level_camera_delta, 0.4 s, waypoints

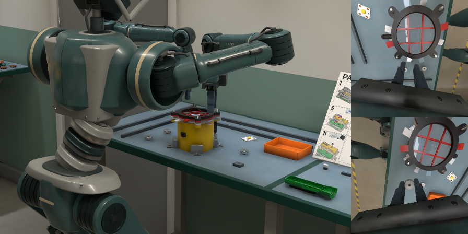R 120 494 1809, 0 100 1, 26 -1 97, 24. L 31 498 1964, -1 100 0, -84 0 -55, 22. Base. Camera 659, 0 28 96, 100 -1 0

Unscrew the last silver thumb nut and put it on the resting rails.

R515501493500585500490 L500500500 B500500500
